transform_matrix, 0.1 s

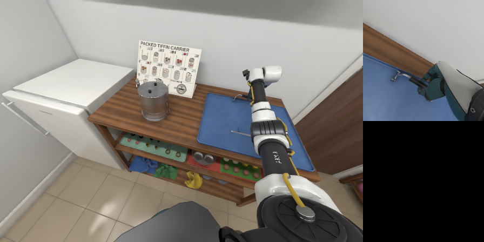R 521 -723 70, 0 0 -100, 64 -77 0, 3, tips 15 33 124, 16 59 126, 6 44 70, -10 40 61, -21 40 56. Base. Head -25 40. Camera 136 -42 507, 60 -32 -74, -42 -91 6
matrix: 0.770 0.638 0.000 0.521 0.638 -0.770 0.002 -0.723 0.001 -0.001 -1.000 0.070; gripper: 0.003; thumb: 0.015 0.033 0.124; index: 0.016 0.059 0.126; middle: 0.006 0.044 0.070; ring: -0.010 0.040 0.061; little: -0.021 0.040 0.056
base: 0.000 0.000 0.000
head: -0.439 0.699

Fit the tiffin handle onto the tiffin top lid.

matrix: 0.770 0.638 0.000 0.521 0.638 -0.770 0.001 -0.723 0.001 -0.001 -1.000 0.073; gripper: 0.000; thumb: 0.016 0.044 0.121; index: 0.018 0.047 0.122; middle: 0.006 0.044 0.068; ring: -0.010 0.040 0.060; little: -0.021 0.040 0.054
